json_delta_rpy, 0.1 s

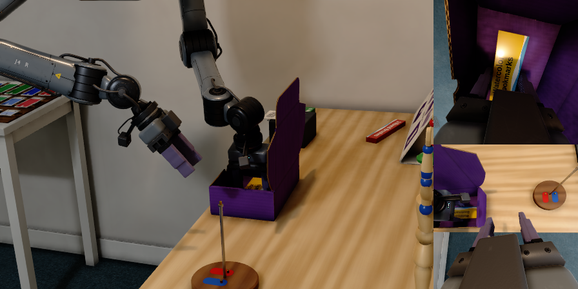R 245 -263 175, 63 9 -77, 15 -99 0, 56. L 306 -30 21, 0 17 -99, 100 1 0, 60. Base. Camera 809 -1534 730, -34 87 -35, 94 35 -5

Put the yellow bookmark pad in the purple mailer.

{"left": {"grip": 0.74}}
